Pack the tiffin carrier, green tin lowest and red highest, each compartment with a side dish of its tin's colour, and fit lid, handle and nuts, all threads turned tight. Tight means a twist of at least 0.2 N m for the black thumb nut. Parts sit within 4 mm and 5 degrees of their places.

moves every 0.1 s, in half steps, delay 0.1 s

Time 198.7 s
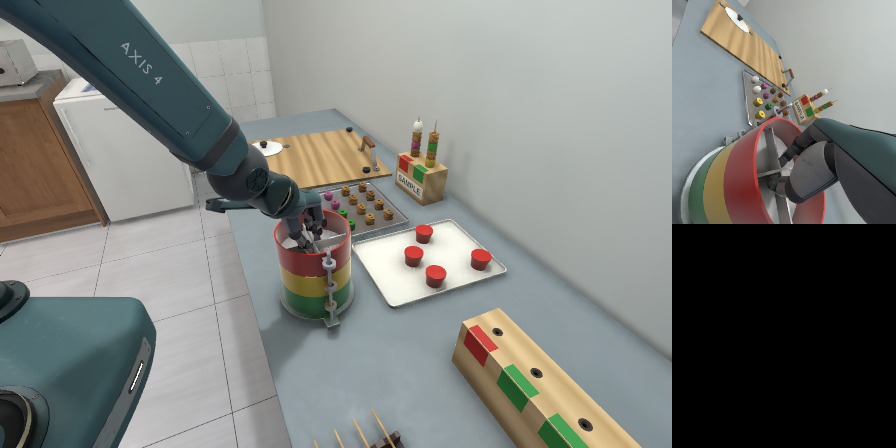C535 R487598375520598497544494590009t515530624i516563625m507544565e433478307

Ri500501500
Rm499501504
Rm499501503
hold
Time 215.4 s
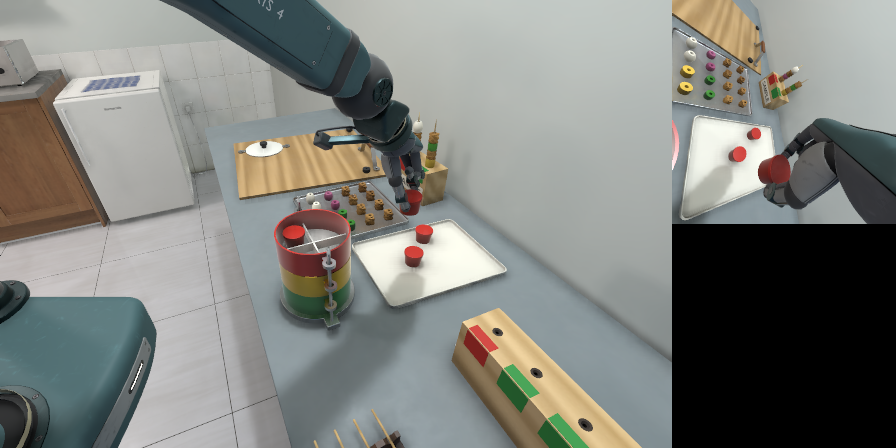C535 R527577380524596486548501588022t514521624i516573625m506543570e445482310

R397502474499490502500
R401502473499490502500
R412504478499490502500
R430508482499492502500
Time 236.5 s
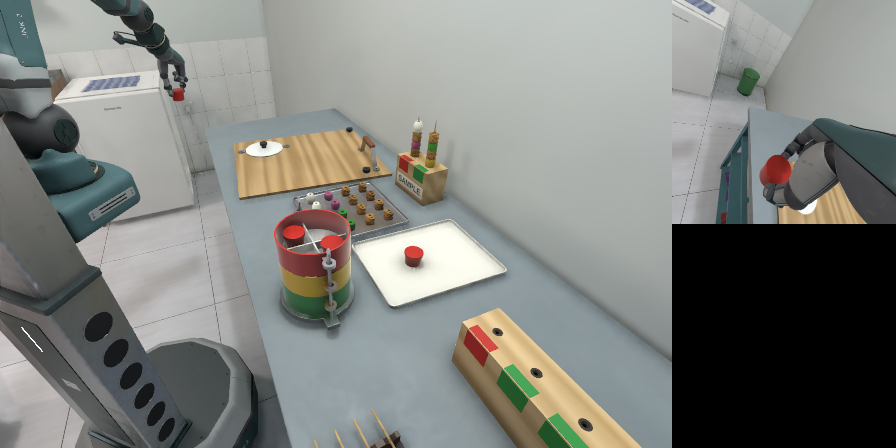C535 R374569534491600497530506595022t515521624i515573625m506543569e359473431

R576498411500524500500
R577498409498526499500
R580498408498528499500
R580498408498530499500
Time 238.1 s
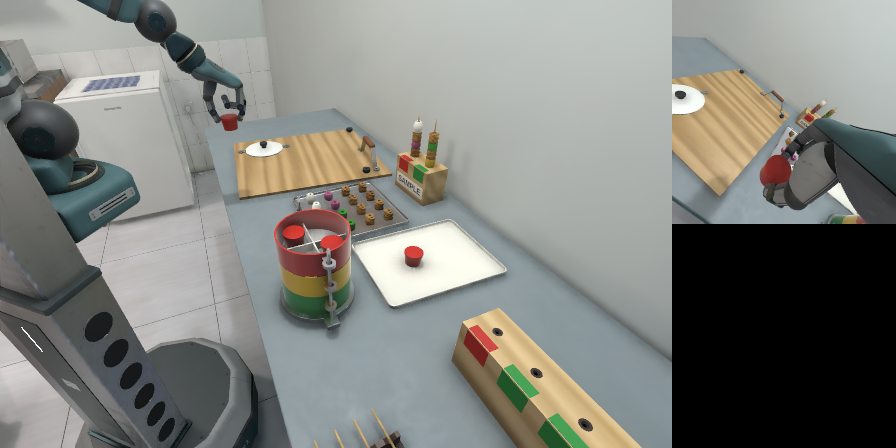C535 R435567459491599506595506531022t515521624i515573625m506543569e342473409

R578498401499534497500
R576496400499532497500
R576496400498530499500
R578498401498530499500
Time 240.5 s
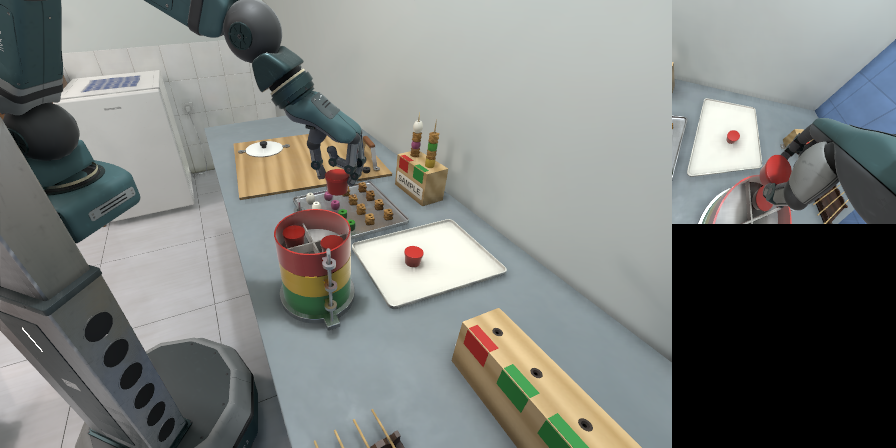C535 R498567381498600509592506462022t515521624i515573625m506543569e392480406

R472552513
R472554513
R475544510
R482532508499498502500
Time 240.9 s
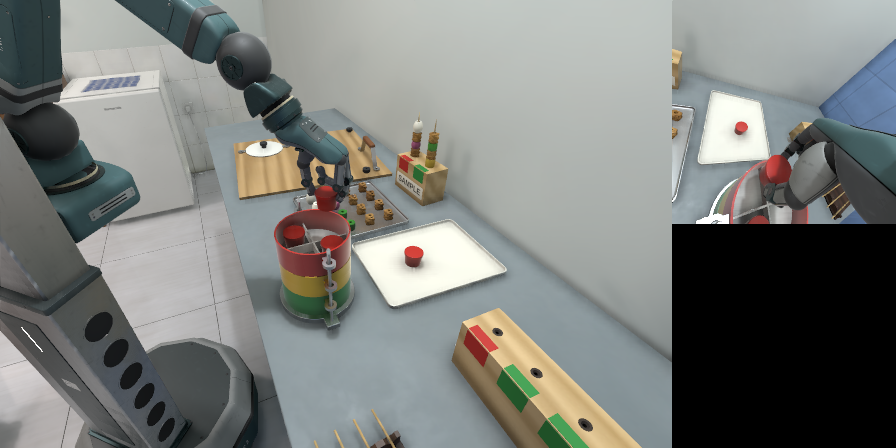C535 R493577383498600509593505462022t515521624i515573625m506543569e391480406

R489520507
hold
hold
hold
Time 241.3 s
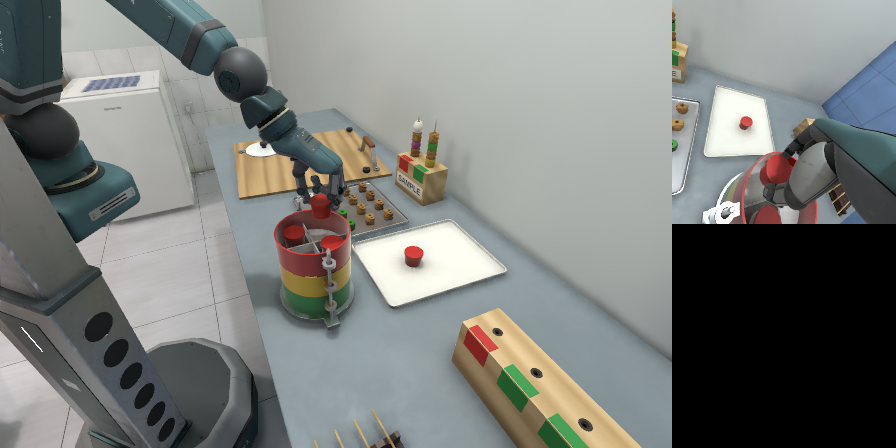C535 R491581384497600509593506463022t515521624i515573625m506543569e392480406

R500512500
R501526503
R501538503
R502542501
R500542500
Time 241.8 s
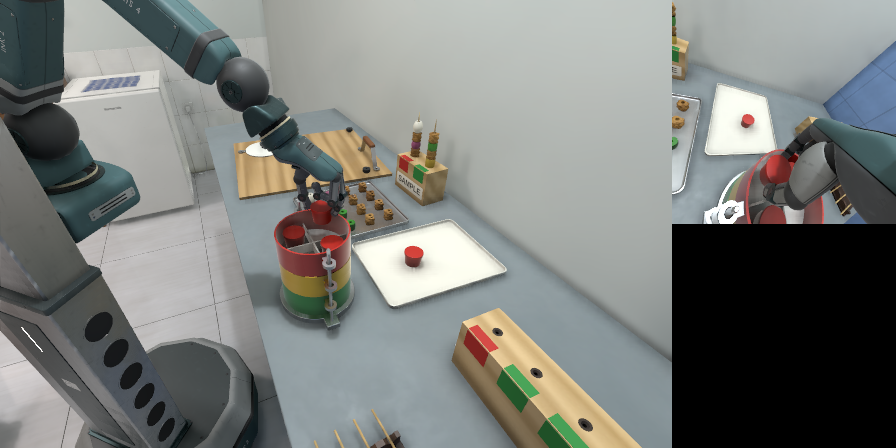C535 R491585384497600509593506463022t515521624i515573625m506543569e394481406

R500536500
R500528500
R499520502t500502500
R500510500t500501500i500499500
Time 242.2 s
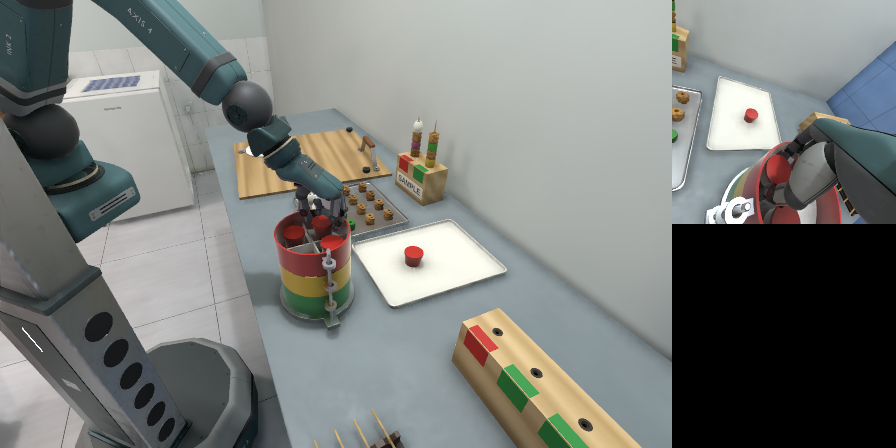C535 R491593384497600509593506463022t515521624i515573625m506543569e398484405

R500502500t500499500i500501500
Rt500497500i500504500
Rt500497500
hold
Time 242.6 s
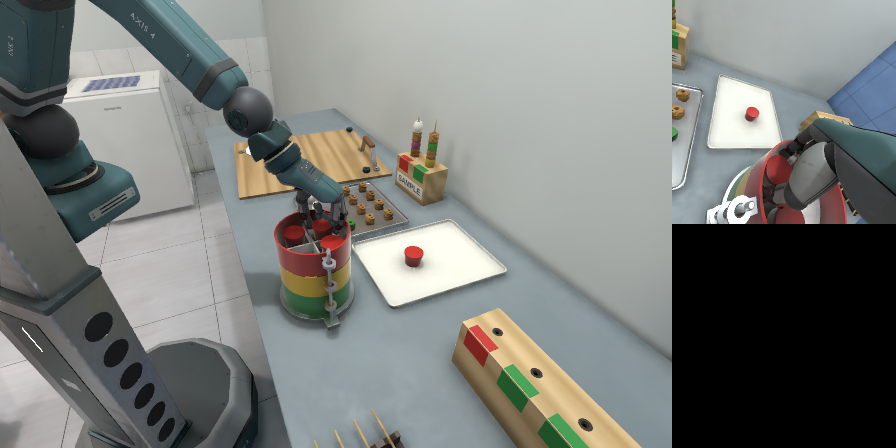C535 R491594384497600509593506463024t515519624i515575626m506543569e399484404

Rm500500501
hold
Rm500500502
Rm500500503
Rm500500503
hold
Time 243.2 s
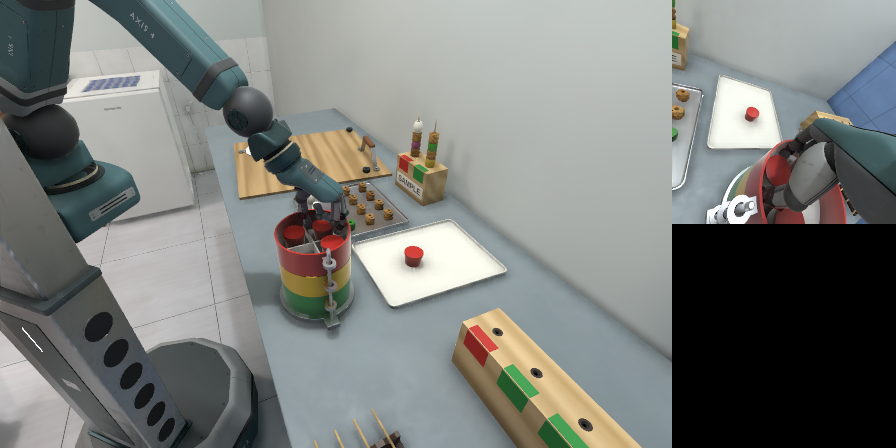C535 R491594384497600509593506463027t515517624i515577626m506543572e399484404

hold
R500484500m500500501
R500468500t500498500i500501500
R507456503
R521458506500496500500i500501500
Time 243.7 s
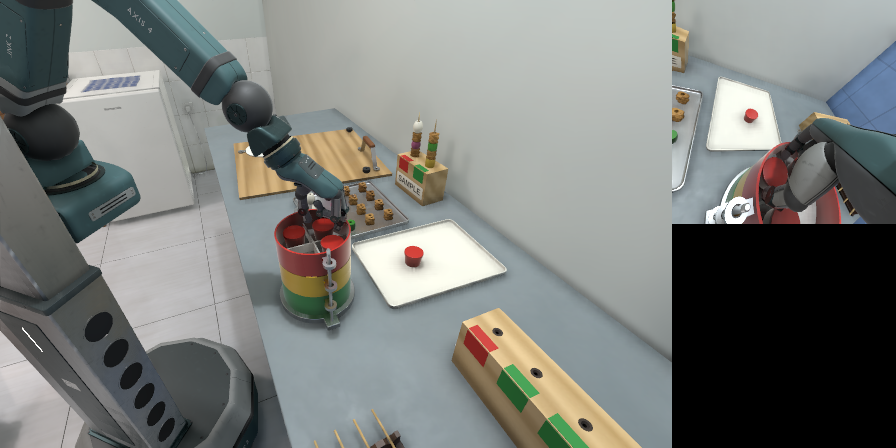C535 R491591384497600509593506463028t515517624i515577626m506543574e397483405

R553472513498492499500
R581492522497488501500
R601502527497486501500
R606504529496484500500
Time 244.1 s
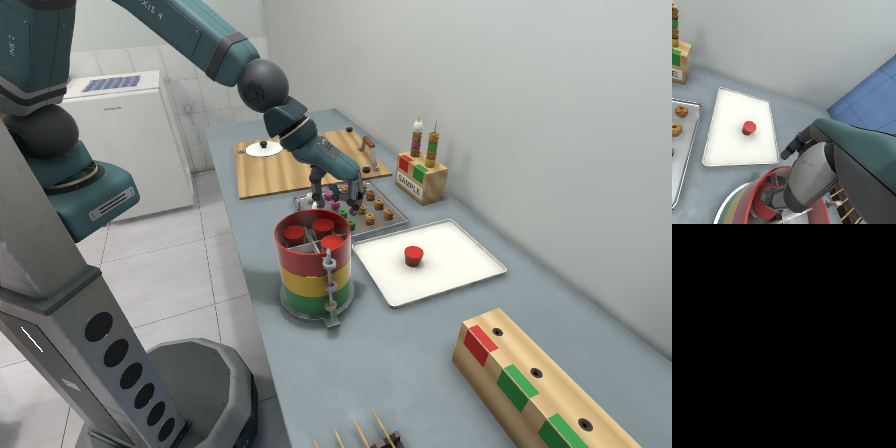C535 R501585387497600508595506468030t515516624i515578625m506543574e401485405

R606512531496486499500
R604526531496486499500
R596546528496488499500
R585564524496490499500
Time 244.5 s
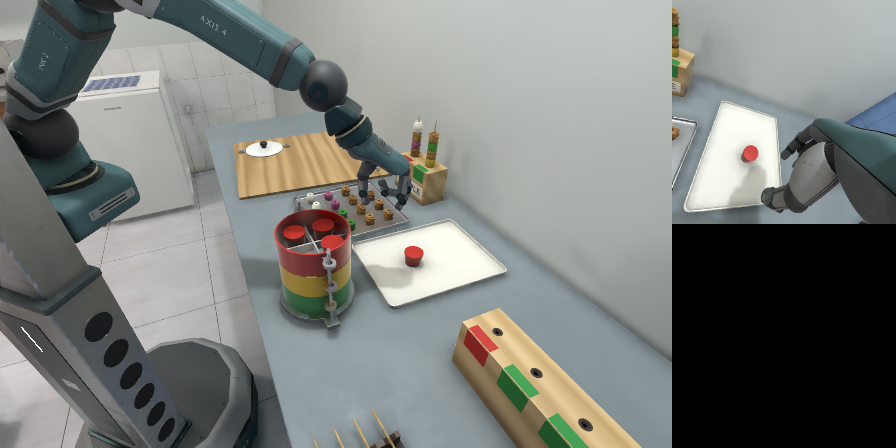C535 R523588392495600505597506478030t515516624i515578625m506543574e417498406

R566582518499492497500
R548594514499494497500
R529590509
R515578506
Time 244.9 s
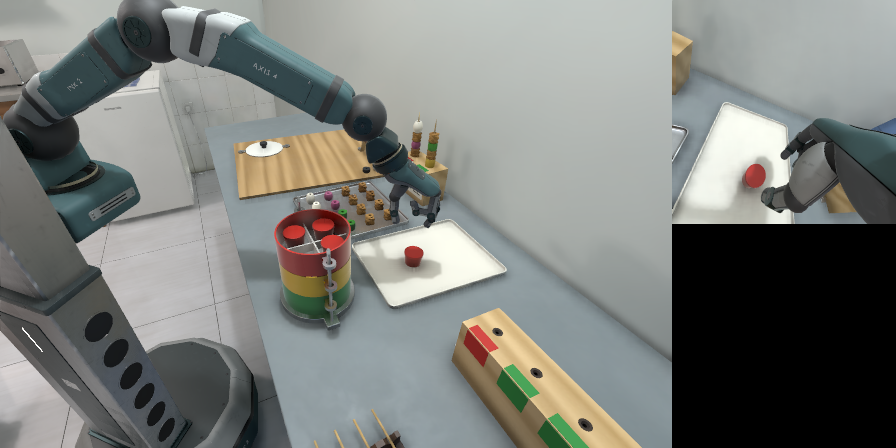C535 R537603396494600503599506484030t515516624i515578625m506543574e430516406

R506554502
R502534501
R500514500
hold
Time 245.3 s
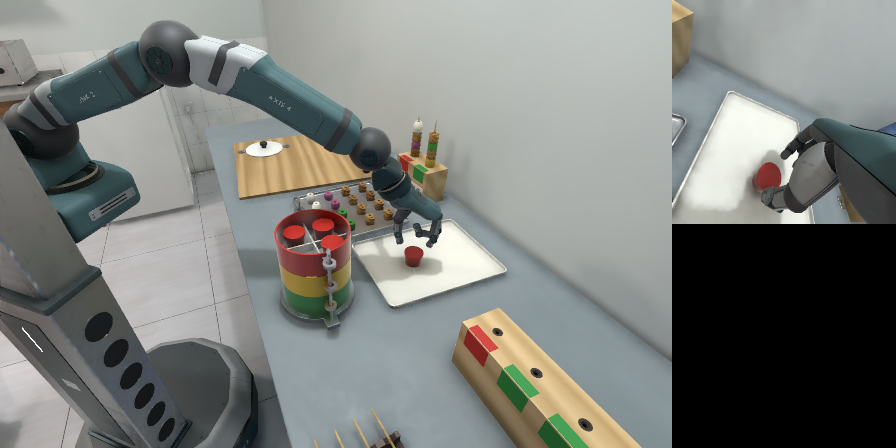C535 R539616397495600503599505484030t515516624i515578625m506543574e434524406

hold
hold
hold
R500508500
R501516498
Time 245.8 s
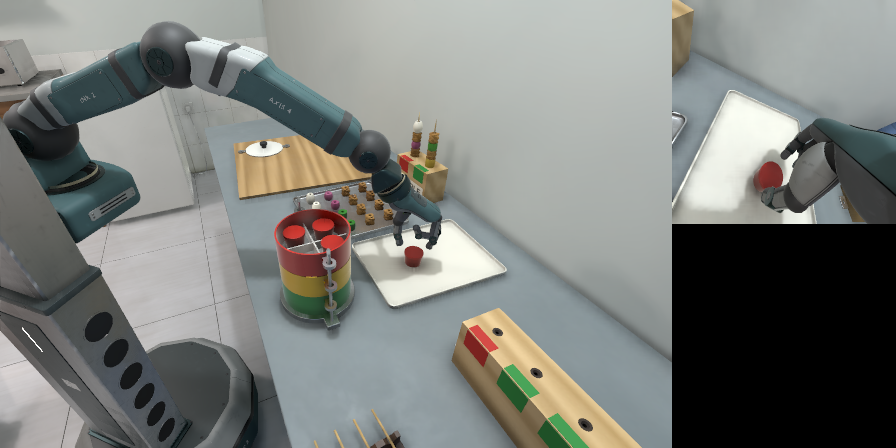C535 R539616397495600503599505484030t515516624i515578625m506543574e434524406

R501522498
R500522500
R498520499
R500514500
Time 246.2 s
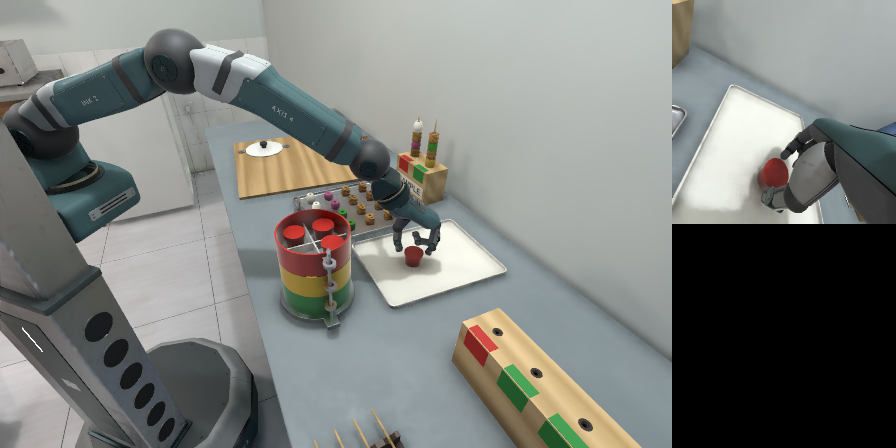C535 R539621397495600503599505484030t515516624i515578625m506543574e435526406

R500508500
hold
hold
Rt500505500i500495500
hold
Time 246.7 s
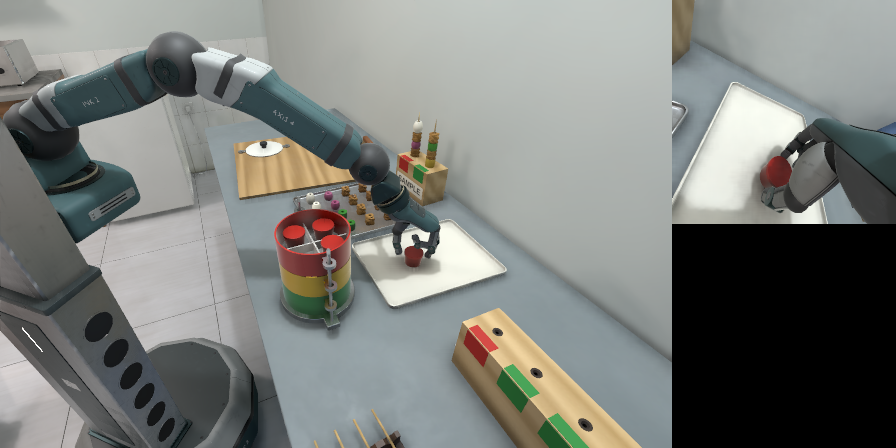C535 R539622397495600503599505484030t515516624i515578625m506543574e435527406

Rt500505500i500495500
Rt500504500i500494500
Rt501500500i500498500
Rt500502499i500497499m500500499
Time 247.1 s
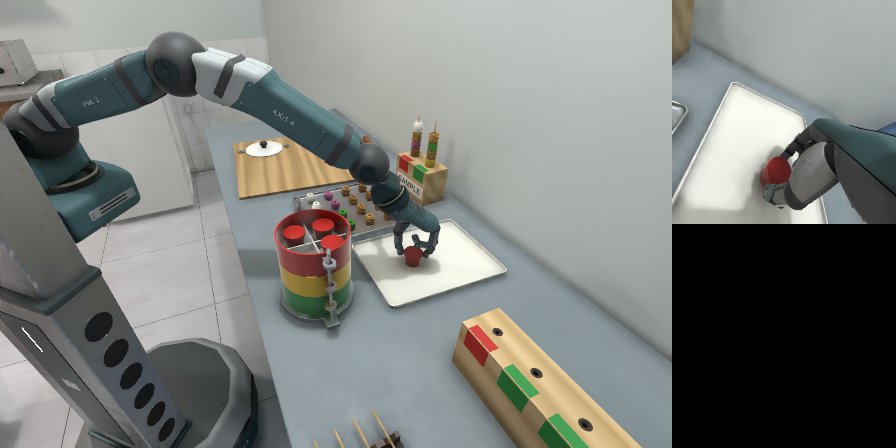C535 R539622397495600503599505484023t515520624i515573626m506543574e435527406

Rm500500497
Rt500505499i500496499
Rt500505500m500500497
hold
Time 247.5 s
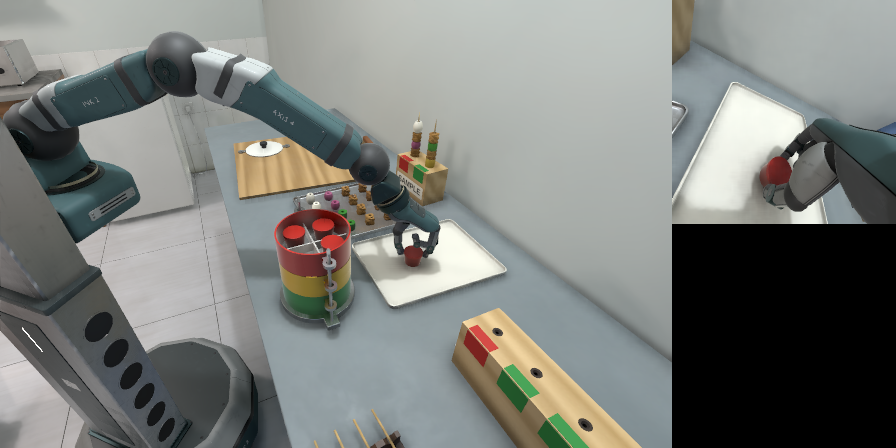C535 R539622397495600503599505484022t515520624i515572625m506543571e435527406

Rt500504500
R500496500m500500499
R500484500
R500464500
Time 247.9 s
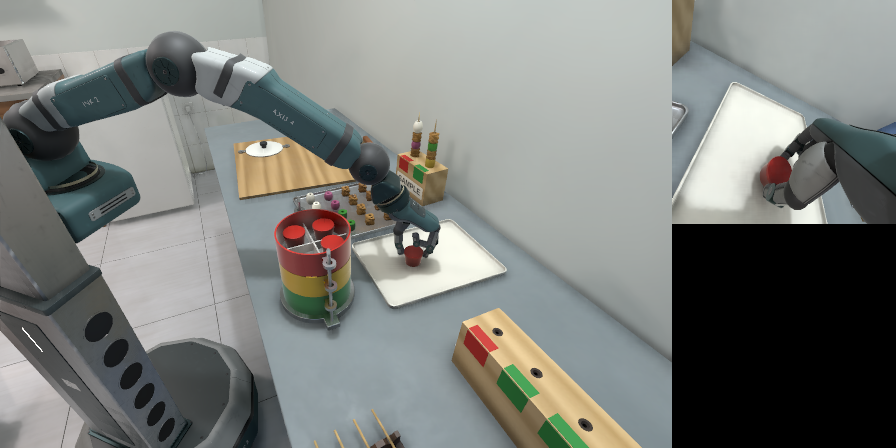C535 R539622397495600503599505484022t515520624i515572625m506543570e435527406

R496432499
R493408495
R484394492500502500500
R475394486
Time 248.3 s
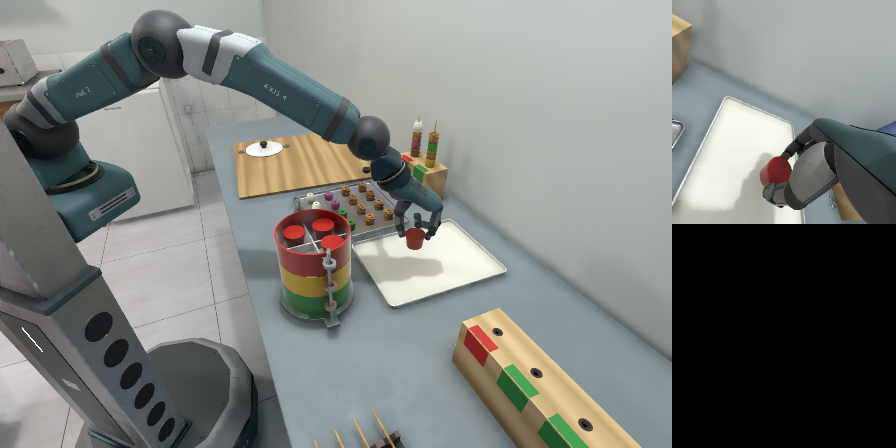C535 R538607396496600503599505484022t515520624i515572625m506543569e432520406

R461400479499504502500
R447408471499506502500
R432422464499508502500
R422436458500510500500
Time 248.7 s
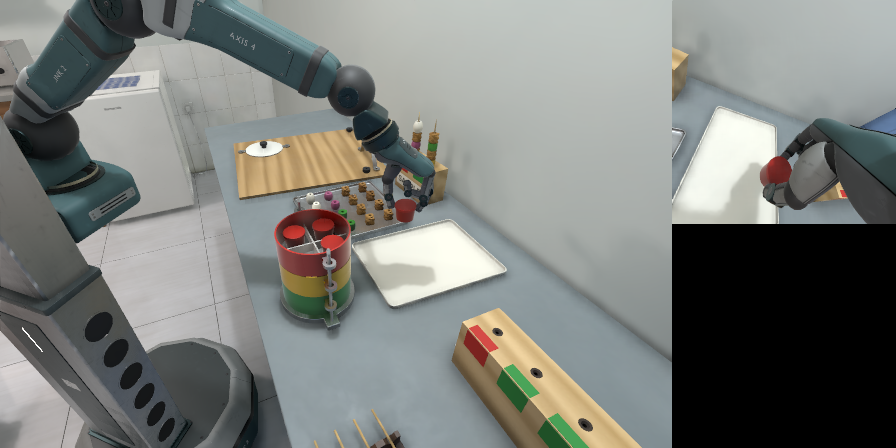C535 R529587391496600503598505481022t515521624i515572625m506543569e422505405

R413452452500510500500
R406468450499512502500
R403482446501512503500
R401492446501514503500
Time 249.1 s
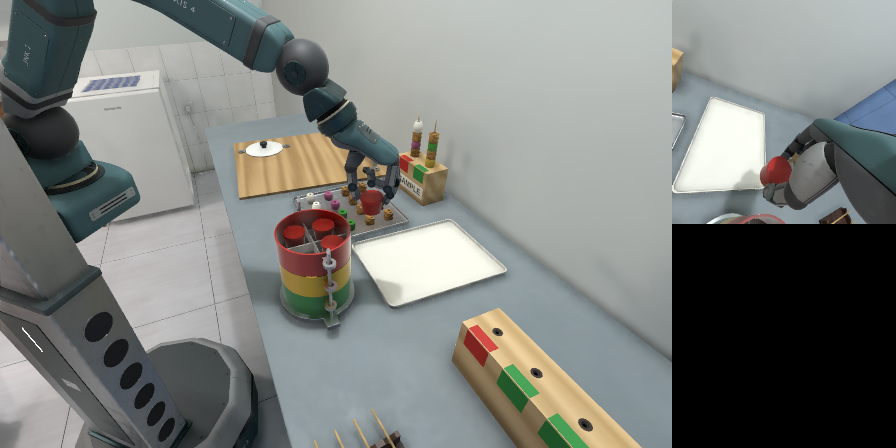C535 R511578382496600503596504473022t515521624i515572625m506543569e407490404

R402498444499514502500
R403500444499514502500
R415504453499514502500
R431508461499512502500
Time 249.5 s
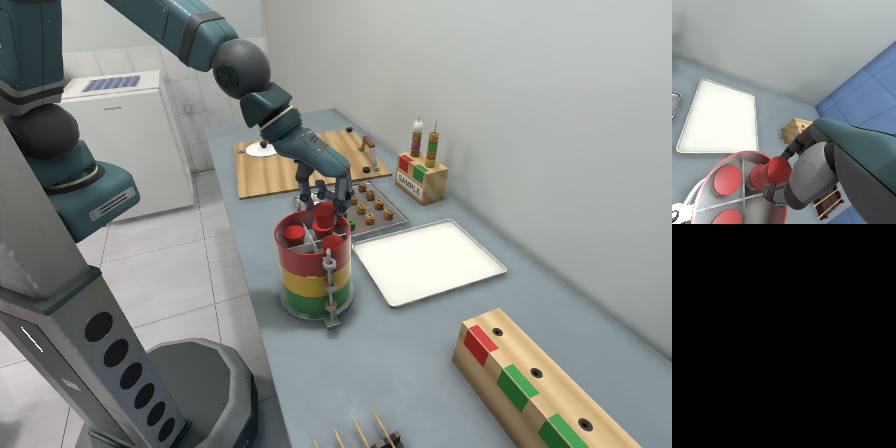C535 R491577371496600504593505464022t515521624i515572625m506543569e393481403

R457514473499508502500
R478518483
R494512493500502500500
hold
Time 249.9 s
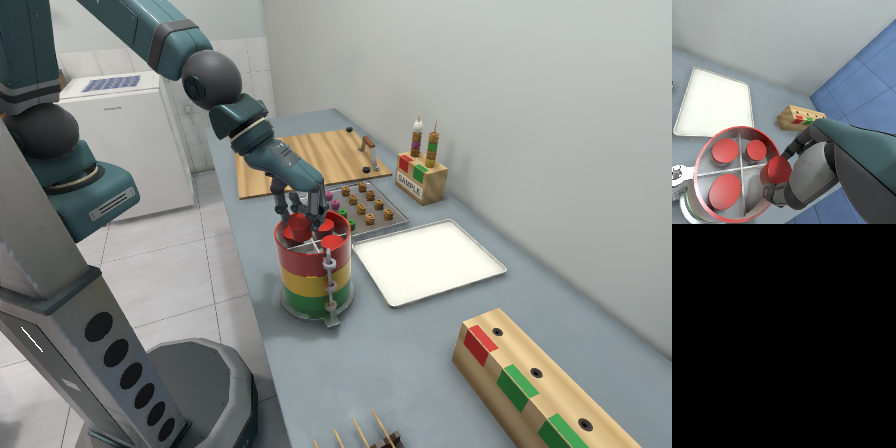C535 R483580367496600504591505459022t515521624i515572625m506543569e388479403

hold
hold
hold
R500512500
R500526500
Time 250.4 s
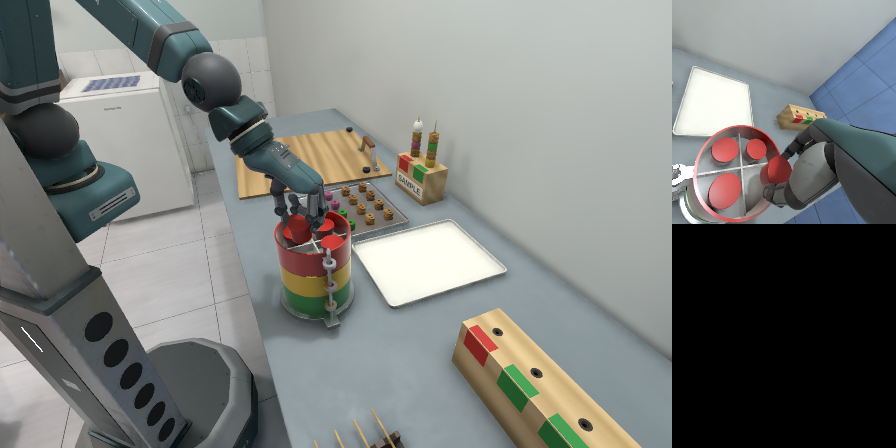C535 R483580367496600504591505459022t515521624i515572625m506543569e388479402

R501538498
R501544498
R500542500
R499536502
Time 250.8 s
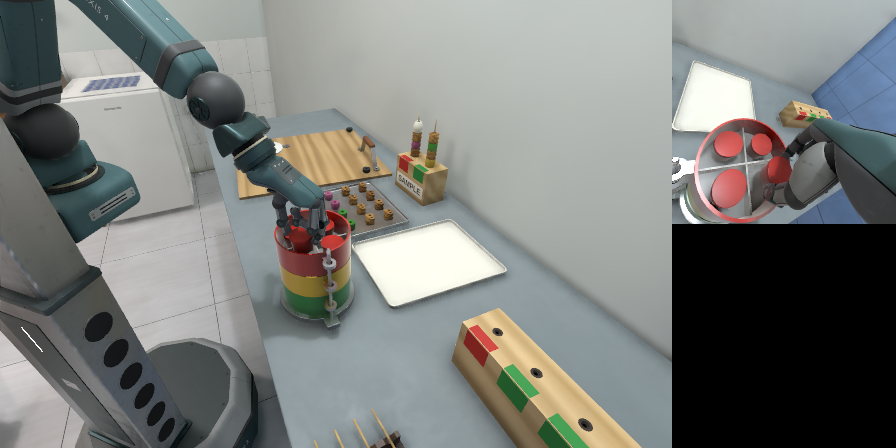C535 R483587367496600504591505459022t515521624i515572625m506543569e392481401

R500526500
R500518500t499503500i501497500
R498510499t500501500i500499500
Rt500499500i500501500
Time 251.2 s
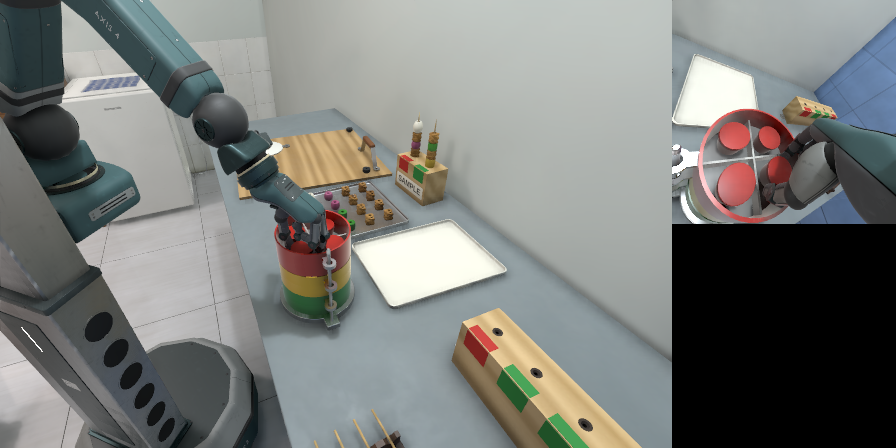C535 R483593367496600504591505459022t515520624i515572625m506543569e395483400

Rt501497500i500503500
Ri500503500
Rt500498500
Rm500500501
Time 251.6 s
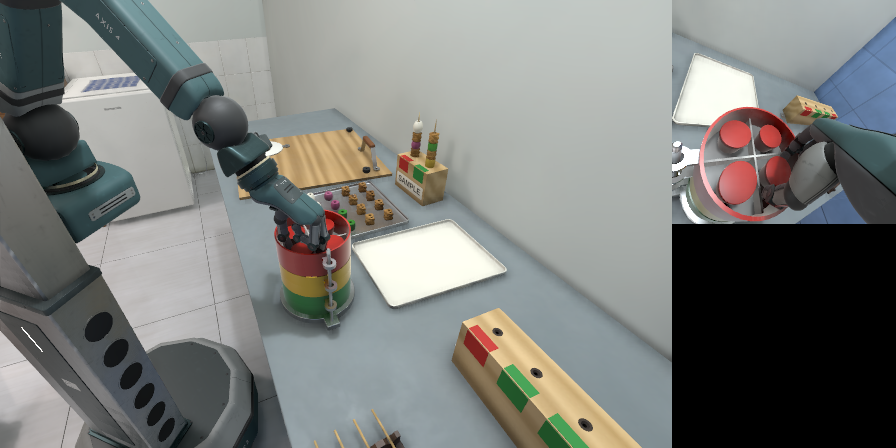C535 R483594367496600504591505459026t515518625i515575625m506543569e395483399

Ri500501500m500500503
Rm500500504
hold
Rm500500502
